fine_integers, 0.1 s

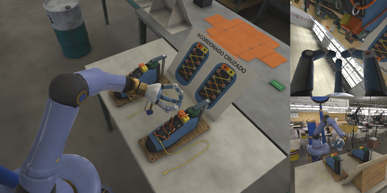R 634 40 231, 64 -77 -4, 77 64 -2, 15, tips 0 -16 133, 14 8 132, -13 8 132. Base. Camera 279 -277 856, 31 53 -79, 86 -50 0
63396,4002,23142,6924,14982,-6906,1505,0,-1585,13266,1361,756,13225,-1309,766,13240,0,0,0

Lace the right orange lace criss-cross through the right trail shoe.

62479,5157,25689,6936,14957,-6916,1519,0,-1515,13233,1311,720,13227,-1382,755,13262,0,-1,4
